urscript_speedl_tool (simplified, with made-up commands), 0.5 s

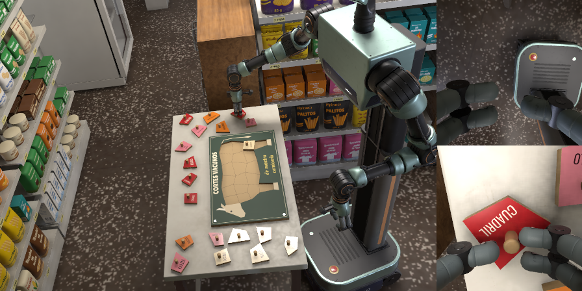R -84 1526 1767, 0 100 0, 3 0 -100, 16, tips 0 -17 129, 12 16 131, -12 17 130. L 276 1475 1016, 0 100 -1, -34 0 94, 18, tips 0 18 129, 12 -17 131, -12 -17 131. Base. Camera 2375, -9 70 71, 99 12 0

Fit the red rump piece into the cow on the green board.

right: speedl(in_tool([0.000, -0.001, 0.020, 0.01, 0.01, 0.00]), a=5)
right: rq_move(233)
right: set_thumb([0.000, 0.001, -0.001])
right: set_index([0.000, -0.002, 0.000])
right: set_middle([0.000, -0.002, 0.000])
left: speedl(in_tool([0.000, 0.000, 0.000, 0.00, 0.00, 0.00]), a=5)
left: rq_move(218)
left: set_thumb([0.000, 0.000, 0.000])
left: set_index([0.000, 0.000, 0.000])
left: set_middle([0.000, 0.000, 0.000])
set_base([0.000, 0.000, 0.000])
